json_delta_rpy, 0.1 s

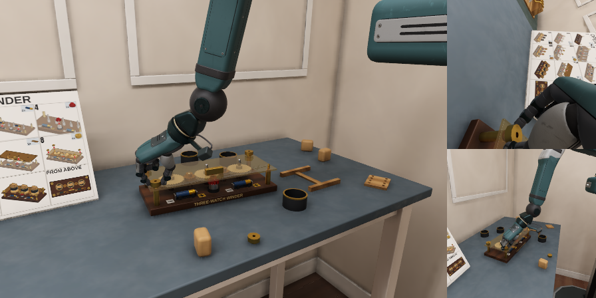R 500 398 83, 37 -11 -92, 36 93 4, 10, tips 14 29 124, 16 64 125, 7 45 64. Base. Camera -186 591 385, 84 -45 -31, -48 -88 1

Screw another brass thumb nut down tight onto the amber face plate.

{"arm": {"position": {"x": 1.1, "y": -0.3, "z": 0.2}, "rotation": {"roll": 1.3, "pitch": 2.3, "yaw": -2.0}, "grip": 0.00}}
